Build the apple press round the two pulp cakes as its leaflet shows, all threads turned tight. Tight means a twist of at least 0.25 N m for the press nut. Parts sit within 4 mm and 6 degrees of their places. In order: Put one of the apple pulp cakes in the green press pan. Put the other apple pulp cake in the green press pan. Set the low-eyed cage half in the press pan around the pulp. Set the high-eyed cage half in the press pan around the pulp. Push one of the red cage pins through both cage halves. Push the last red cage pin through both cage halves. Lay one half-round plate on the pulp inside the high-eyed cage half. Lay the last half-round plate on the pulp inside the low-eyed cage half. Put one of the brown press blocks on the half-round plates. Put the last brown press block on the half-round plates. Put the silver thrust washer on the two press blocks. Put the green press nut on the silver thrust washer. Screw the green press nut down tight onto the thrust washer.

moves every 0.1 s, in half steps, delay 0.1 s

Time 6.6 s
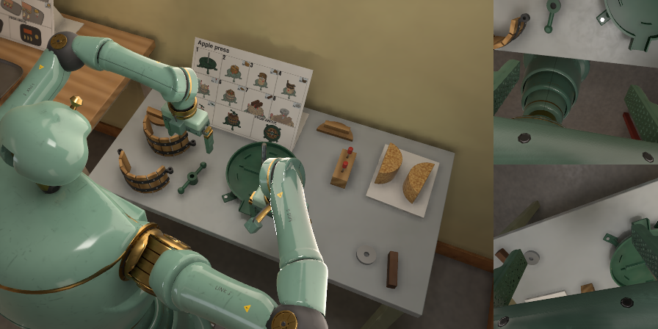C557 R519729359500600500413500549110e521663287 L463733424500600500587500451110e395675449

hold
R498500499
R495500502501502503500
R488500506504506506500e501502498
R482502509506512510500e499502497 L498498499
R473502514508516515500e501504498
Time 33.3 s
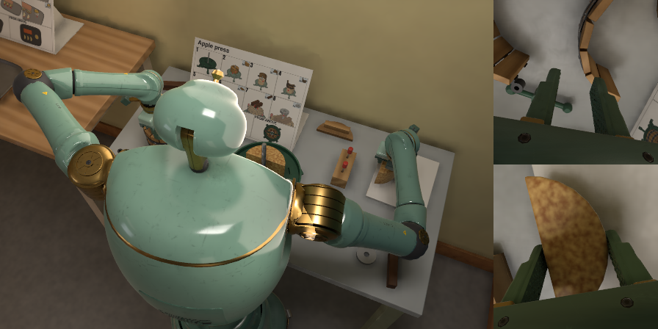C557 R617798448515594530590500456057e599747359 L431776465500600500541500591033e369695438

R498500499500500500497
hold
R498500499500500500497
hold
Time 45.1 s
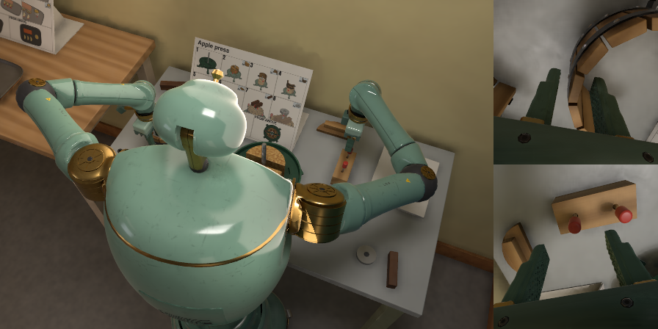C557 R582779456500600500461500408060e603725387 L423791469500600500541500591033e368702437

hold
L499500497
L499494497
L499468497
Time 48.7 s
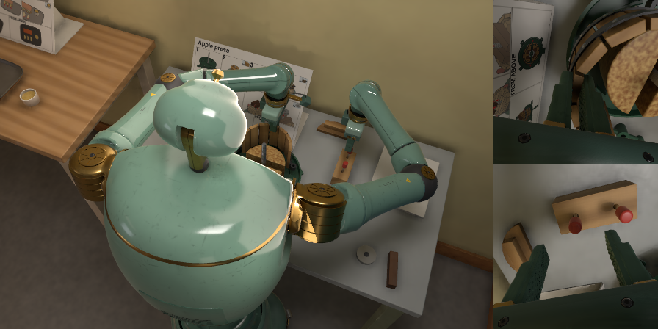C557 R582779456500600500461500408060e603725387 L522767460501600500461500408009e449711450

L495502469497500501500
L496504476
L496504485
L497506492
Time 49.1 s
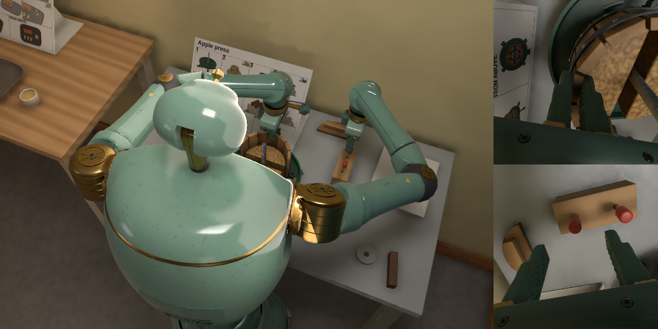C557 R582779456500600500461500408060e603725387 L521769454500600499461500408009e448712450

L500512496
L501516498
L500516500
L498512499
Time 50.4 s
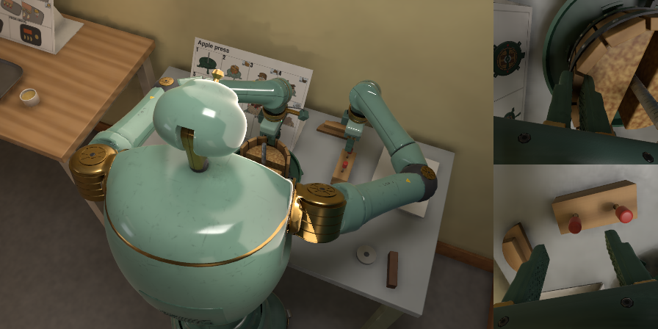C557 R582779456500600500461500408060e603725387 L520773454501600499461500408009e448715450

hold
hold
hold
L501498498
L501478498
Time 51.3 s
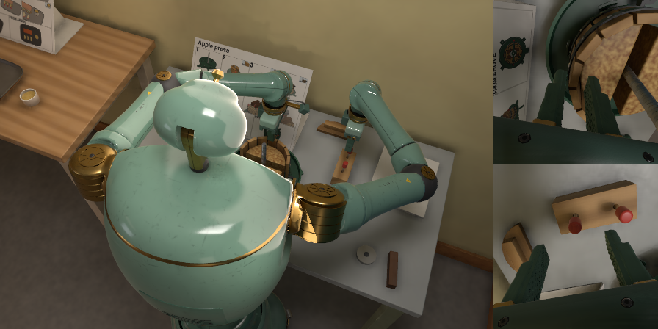C557 R582779456500600500461500408060e603725387 L519760454501600499461500408020e445704452

L410446499499520502500
L385472498499524502500
L377490499497524501500
L375500498497526501500
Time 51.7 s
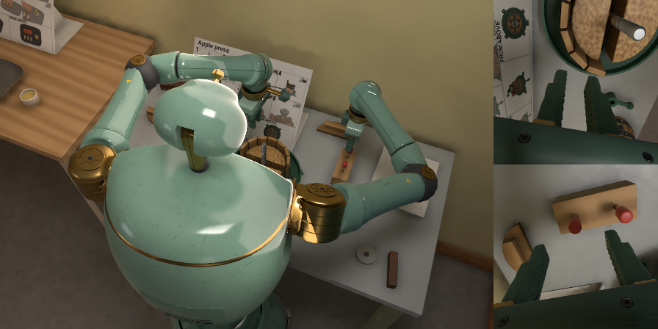C557 R582779456500600500461500408060e603725387 L499750454501600500448501415020e423700457

L377504497499526502500e382520492
L377508497499524502500
L375514498499524502500
L377520497499526502500
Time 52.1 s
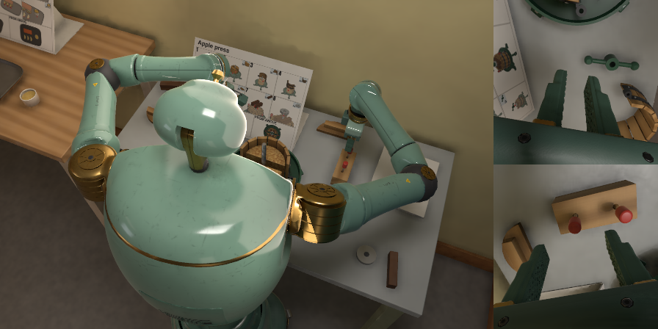C557 R582779456500600500461500408060e603726387 L473751454501600500433501426020e396704453

L377524497498526504500
L379530498498524504500
L380534496499524502500
L380538496499524502500
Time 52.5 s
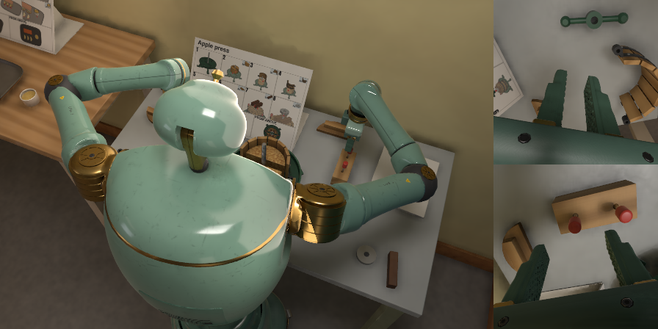C557 R582779456500600500461500408060e603726387 L447756454501600500420500440020e372709440

L382542497499524502500
L385544496499524502500
L386544497501522503500
L386542497502522501500
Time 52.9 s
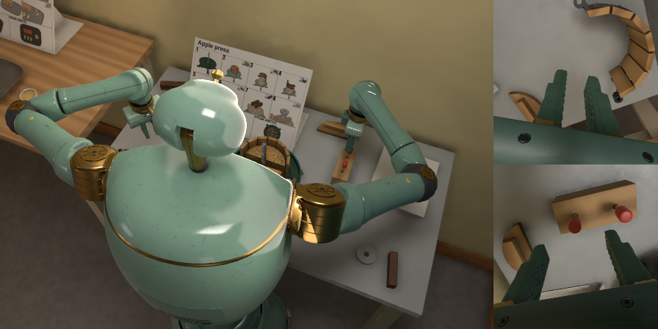C557 R582779456500600500461500408060e603726387 L421766454501600499411500455020e354710420

L388542498500522500500
L406534497500520500500
L432524499502514501500
L462514500501508503500
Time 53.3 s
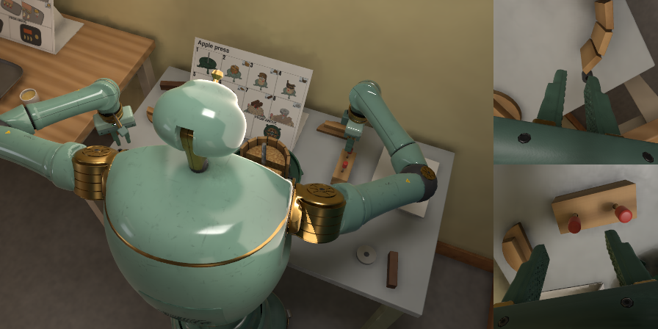C557 R582779456500600500461500408060e603726387 L399774454501600500405501469020e346704406

L485504499
L498500499
hold
hold
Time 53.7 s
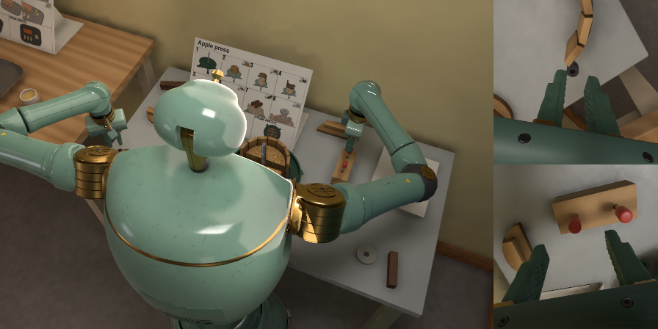C557 R582779456500600500461500408060e603726387 L396776454500600500404500471020e346704405

hold
L506516478500500500513
L511534459
L511546454
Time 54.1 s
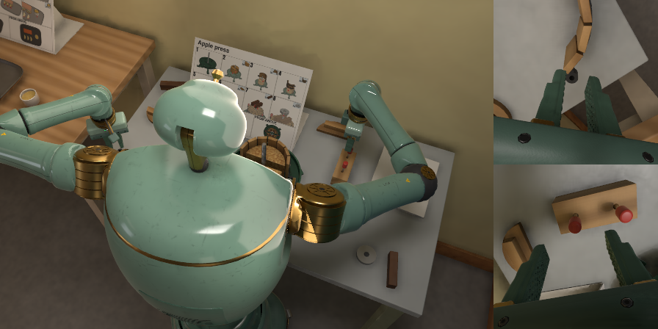C557 R582779456500600500461500408060e603726387 L398779450500600500404500471033e346704404

L508552460
L504550473
L501538489
L501520498
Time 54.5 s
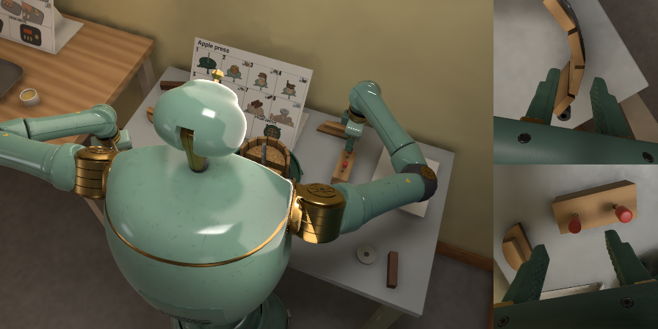C557 R582779456500600500461500408060e603726387 L399790444500600500404500471033e346706404

L500506500
hold
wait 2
L500498500500500500467
hold
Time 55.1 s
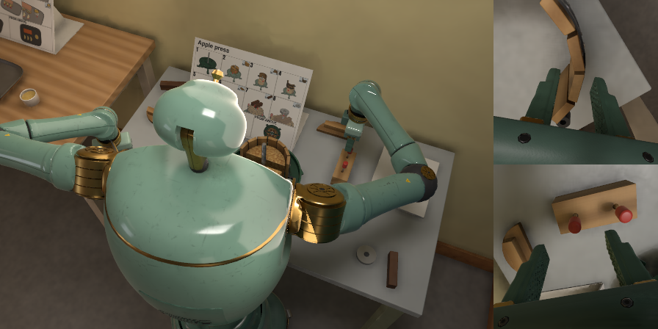C557 R582779456500600500461500408060e603726387 L399791444500600500404500471033e346706404

hold
hold
L501494498
L503466499
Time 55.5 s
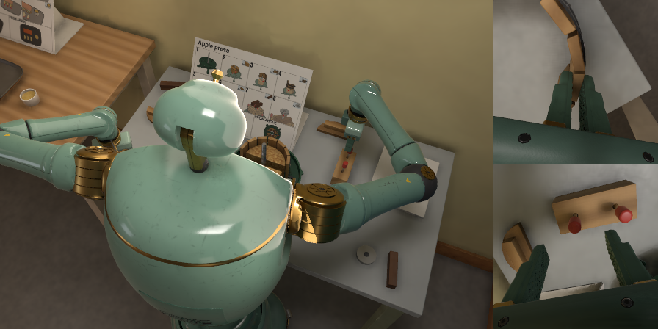C557 R582779456500600500461500408060e603726387 L399790444500600500404500471009e346706404

L510434503
L527408504
L548394507
L573400510
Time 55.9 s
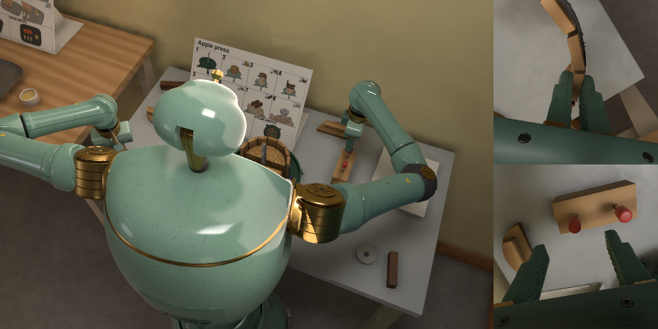C557 R582779456500600500461500408060e603726387 L404772445499600500404499471009e346703405

L593418514499500497500
L609438517
L617452516e574528613
L622460509e588510613
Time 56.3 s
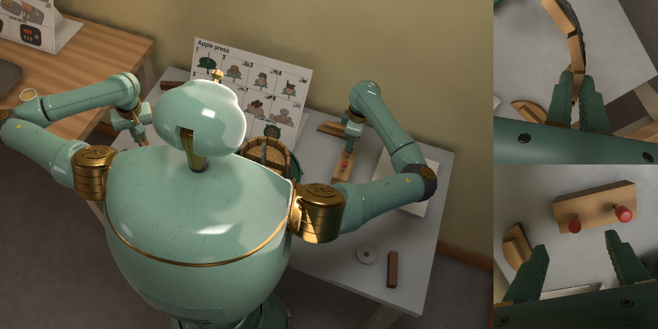C557 R582779456500600500461500408060e603725387 L426758448499600500404499471009e358710425

L623462499501500498500
L620462486
L618460476
L615460464
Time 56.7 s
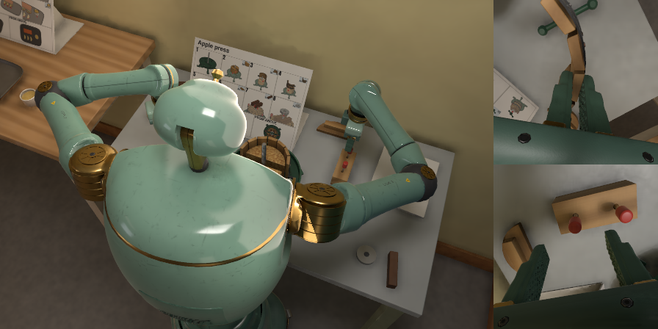C557 R582779456500600500461500408060e603725387 L452750445499600500404499471009e381707446

L613462454
L609468443
L606476435e620476531
L600504435
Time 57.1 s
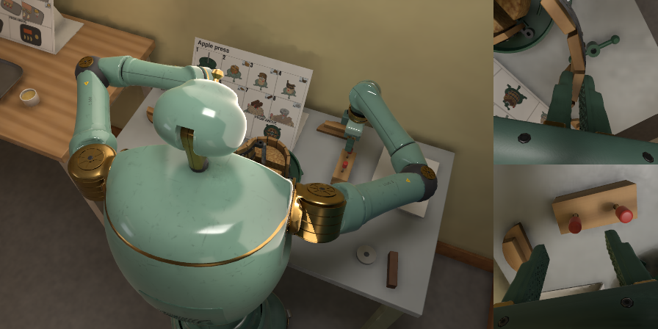C557 R582779456500600500461500408060e603725387 L476744433498600501404499471009e409698456

L590536441
L565574456
L540596472e540592490
L519588484
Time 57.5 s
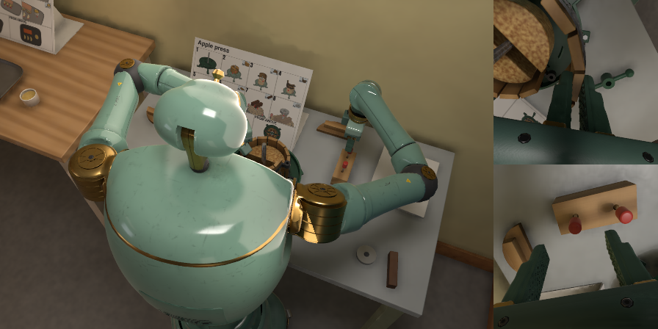C557 R582779456500600500461500408060e603725387 L491758424499600500404499471009e427709456

L505564494
L499534497
hold
hold
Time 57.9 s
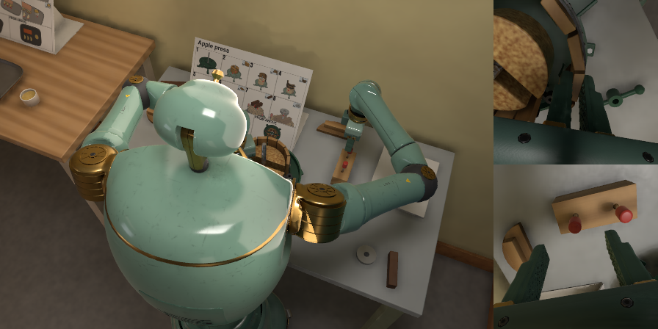C557 R582779456500600500461500408060e603725387 L491767423499600500404499471009e426718454

hold
L507500514501498498500
L510500529
L511500532500500496500
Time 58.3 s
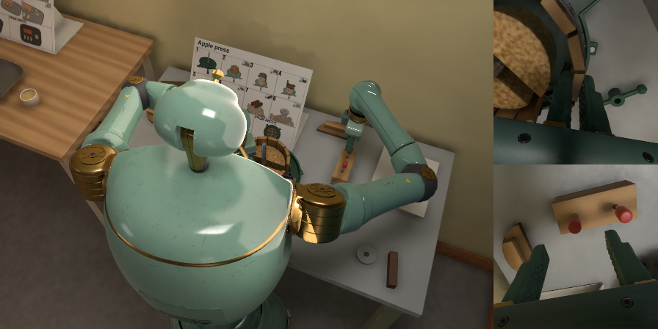C557 R582779456500600500461500408060e603726387 L493767426500600500404500470009e426718454

L509502527
L507502519
L506502512501498498500
L504506506
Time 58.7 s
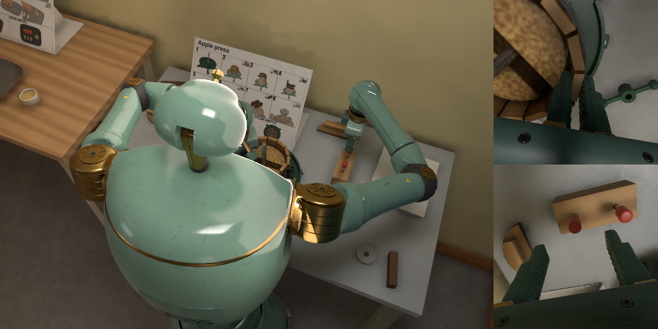C557 R582779456500600500461500408060e603726387 L494768431501600500405501470009e425719454

L502512501
L499514497
L499514497e497522492
L499514497
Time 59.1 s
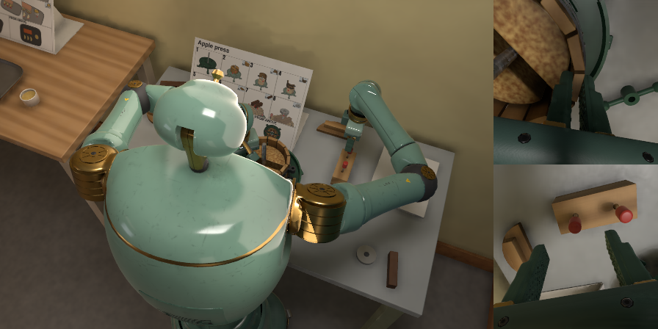C557 R582779456500600500461500408060e603725387 L495772431501600500405502470009e425723453

L500510500
L500504500
hold
hold
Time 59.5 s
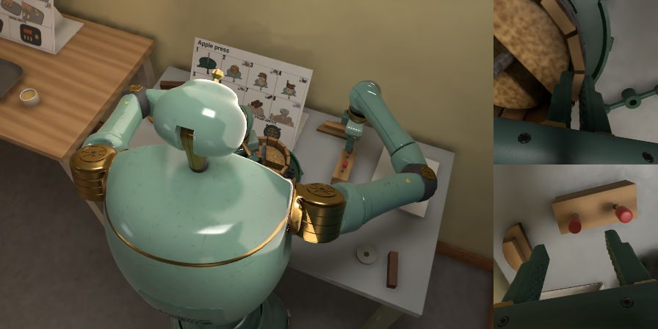C557 R582779456500600500461500408060e603725387 L495773431502600500405502470009e425724452

L500498500
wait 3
R501498498500500500476 L500500500500500500511
hold
hold
R498500499 L499498497
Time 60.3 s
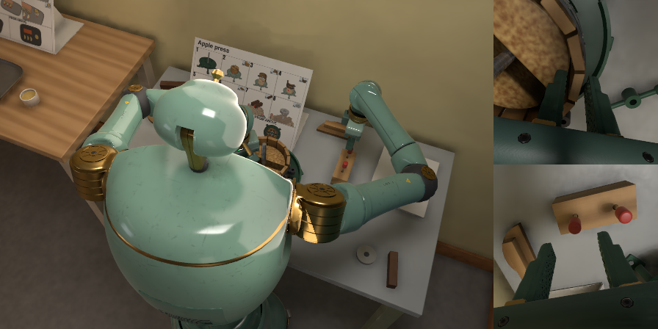C557 R582779456500600500461500408036e603725387 L495773431501600500405501470020e425724452

R500506500 L499488497
R505520498 L500462500
R506536496 L497434501
R504544495 L489410504500496500500
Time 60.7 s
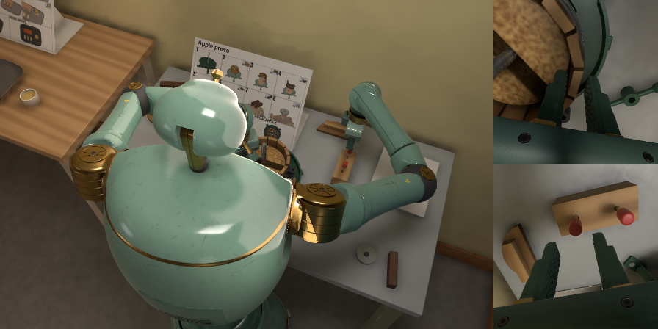C557 R583782456500600500461500408036e603727387 L495767431502600500405502470020e425717454

R504542497 L467414513500486500500
R501534498 L429456528500468500500e427458505
R498522499 L401500539499456502500e393496493
L391526543499454502500e382514482
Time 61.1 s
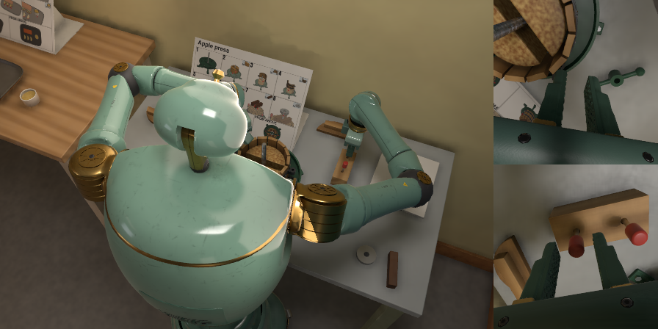C557 R583791456500600500461500408036e602731386 L484754436502600501411502454020e411708456

R498500499 L392536541499454502500e383520471
L394542540498454504500
L396542541498454504500
L396542541499454502500
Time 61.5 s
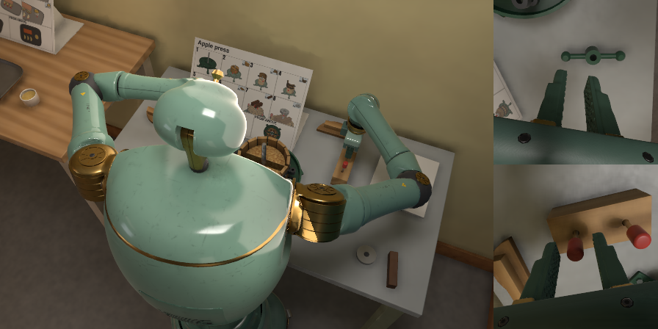C557 R583792456500600500461500408036e602731386 L461762446501600500432501427020e386712448

R500500500 L405538537499460502500
L427528527501470503500
L454518518501480503500
L480508508
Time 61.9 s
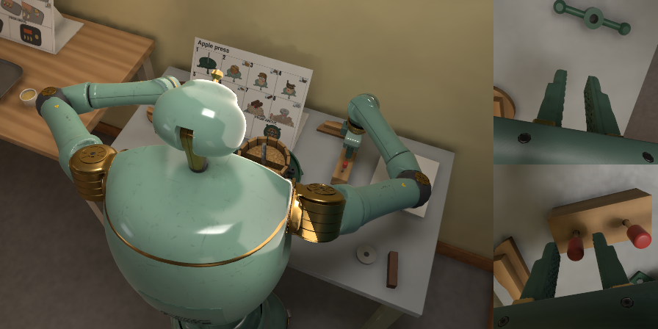C557 R583792456500600500461500408036e602731386 L444770453500600500454500411020e372713439

L496502500500498500500
hold
hold
L500498500
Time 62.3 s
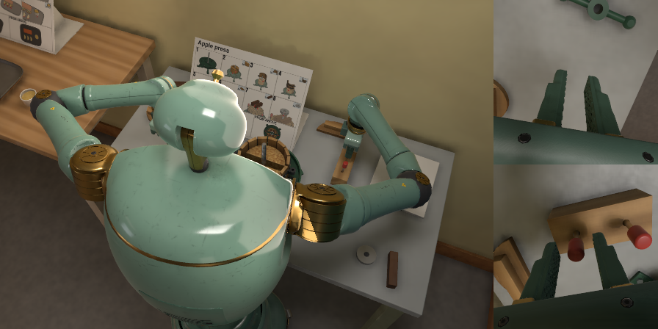C557 R583792456500600500461500408036e602731386 L442770454500600500456500410020e371714438

hold
L502498501
hold
hold
R500498500500500500464 L501498498500500500518
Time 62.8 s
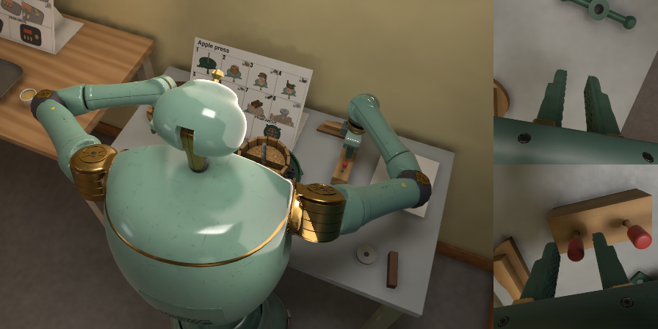C557 R583792456500600500461500408036e602731386 L442770454500600500456500410020e371713439

hold
hold
L498500499
R499498497 L497500501
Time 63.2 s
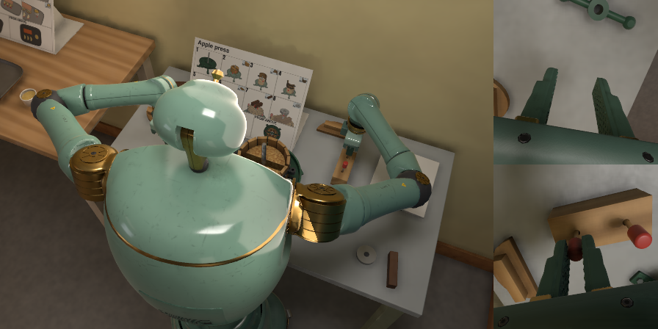C557 R583792456500600500461500408015e602731386 L442770454500600500456500410038e371713439

R499472497 L487506518
R500438500 L474514541
R500404500 L460524565
R497384496 L450532582
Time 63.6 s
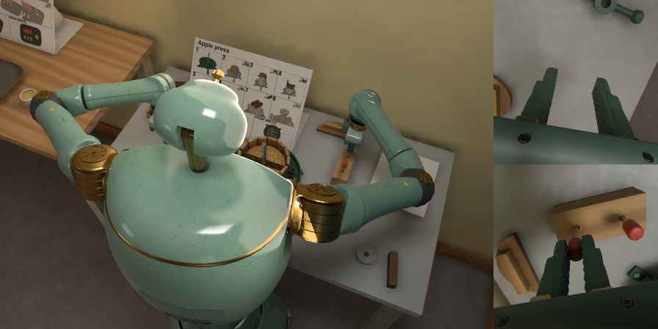C557 R583783456500600500461500408015e604725386 L439772460500600500456500410038e370715437

R475386483 L444534589
R446402465 L442534590
R420428449 L441534591
R403452438 L443534592
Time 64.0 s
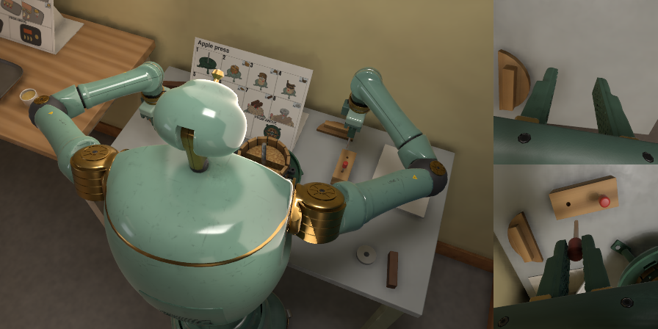C557 R575760451501600501461501408015e607715387 L427780480500600499456499410038e370718436

R394466434 L445534591
R392474433 L444532593
R392476433 L445532591
R394478434 L447532588
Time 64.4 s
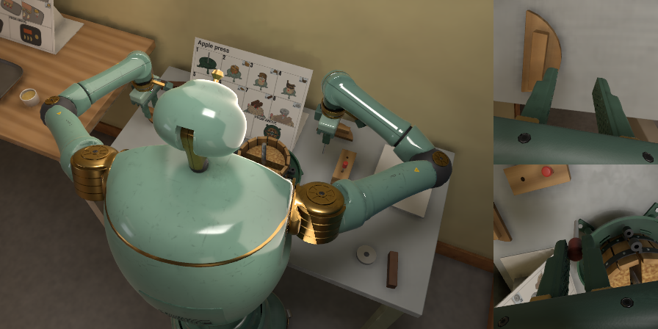C557 R552753437501600501461501408015e606709392 L415787501500600499456499410038e379722441

R411482444 L457526571
R436486458 L470518550
R463492476 L484508528
R485498489
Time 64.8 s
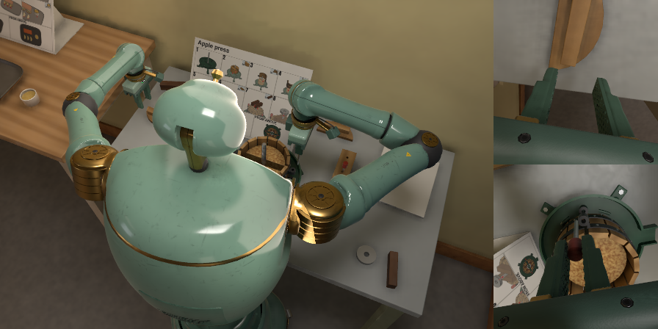C557 R535749427501600501461501408015e601705400 L407793515501600499456499410038e389724446

hold
L500498500
hold
R498506504498500499500
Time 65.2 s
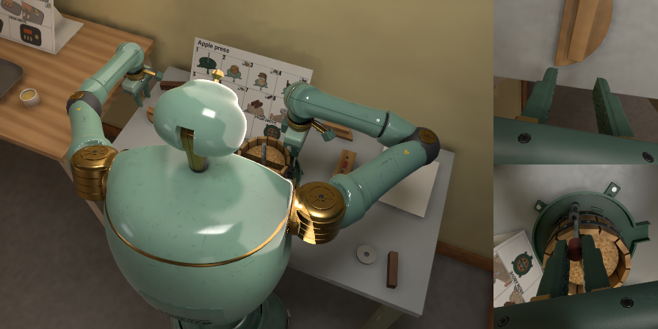C557 R535749426500600500461500408015e601706400 L407793515500600500456500410038e389724446

R498518508497500496500
R497524507e489522508
R498526504501500498500e496526500
R500530500e497526496
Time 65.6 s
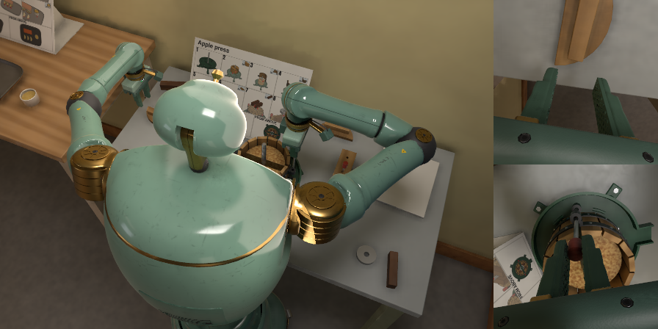C557 R534753428502600499461499408015e599709401 L407793516500600500456500410038e389723446

R501534498e498528495
R501536498e500530491
R501536498
R499538497
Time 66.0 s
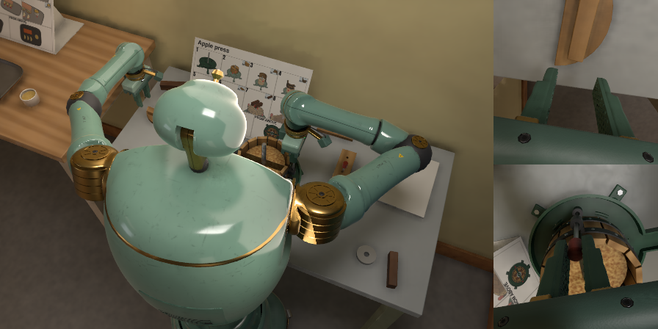C557 R534761428502600499461500408015e599716400 L407793516500600500456500410038e389723446

R499538497
R500536500
R501536498
R499530497
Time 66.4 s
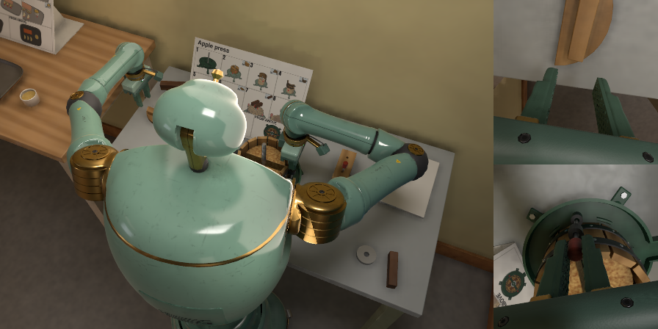C557 R534770428502600499461500408015e598722398 L407793516500600500456500410038e389723446

R499522497
R501512498
hold
hold
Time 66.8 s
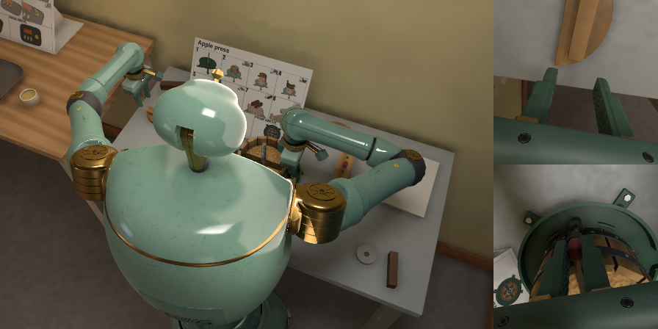C557 R534774427502600499461500408015e598724397 L407793516500600500456500410038e389723446

R500500500500500500516
hold
hold
hold
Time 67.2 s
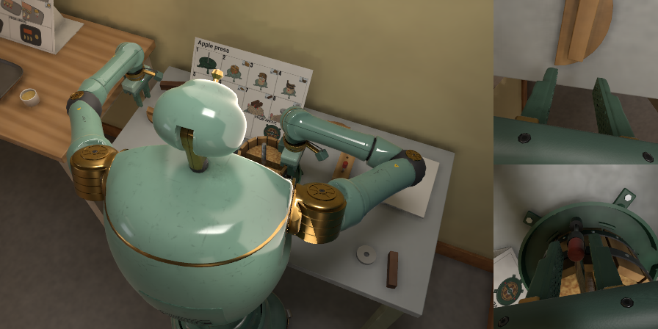C557 R534774428502600499461500408031e598724397 L407793516500600500456500410038e389723446

R499488497
R501462498
R504434500
R512410503e510438511
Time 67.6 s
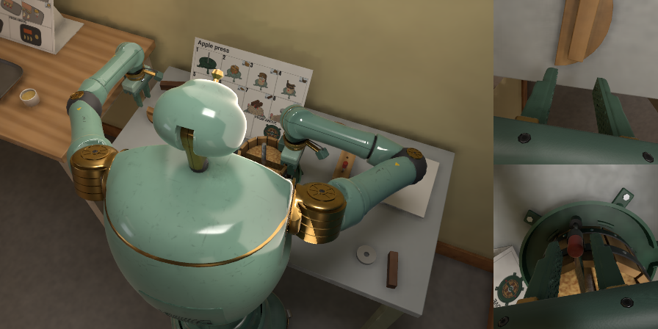C557 R534768427502600499461500408031e599718399 L407793516500600500456500410038e389723446

R532408511e520438494
R562436523e530458470
R585476532499500502500
R595518534
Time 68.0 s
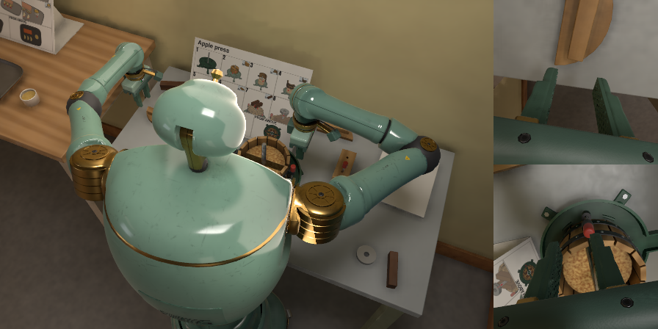C557 R544752431502600499462500408031e605710393 L407793516500600500456500410038e389723446

R593550533
R586568530502500501500
R579576529
R574580526
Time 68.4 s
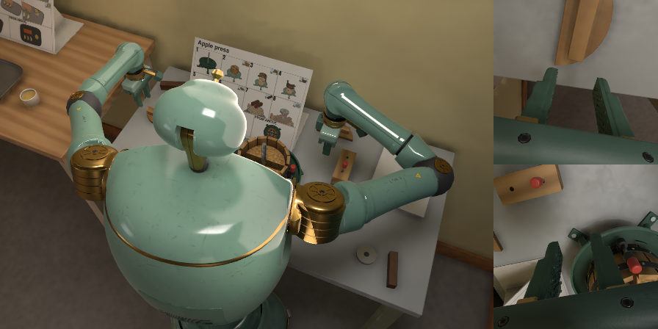C557 R563764438500600499462499408031e609717382 L407793516500600500456500410038e389723446

R565574522
R548556516
R531538510
R513518504503500499500
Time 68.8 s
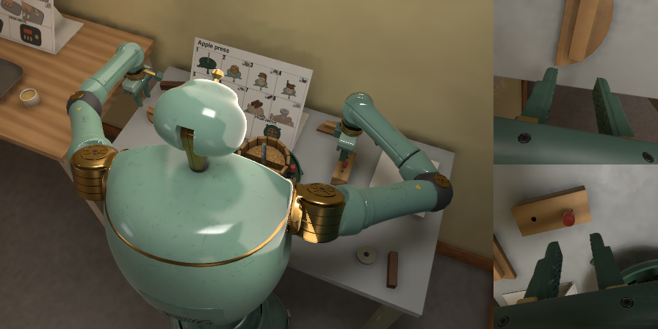C557 R576778442500600499461499408031e609722378 L407793516500600500456500410038e389723446

hold
hold
hold
hold
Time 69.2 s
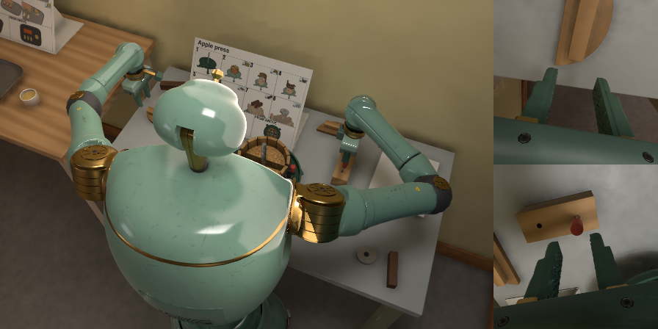C557 R577779443500600500461500408031e609722378 L407793516500600500456500410038e389723446

R501516498500500500506
R503534495
R503542495
R501544498
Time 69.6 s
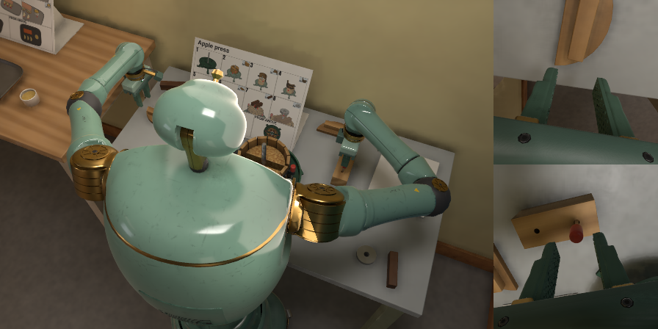C557 R577786442500600500461500408037e608725377 L407793516500600500456500410038e389723446

R498536499
R498526499
R501512498
R501504498
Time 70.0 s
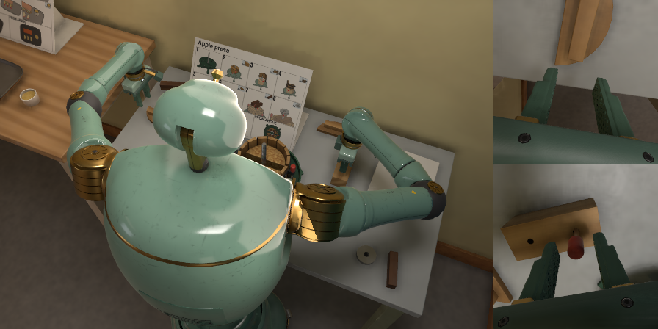C557 R577792442500600500462500408037e607728377 L407793516500600500456500410038e389723446

hold
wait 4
R500496500
hold
hold
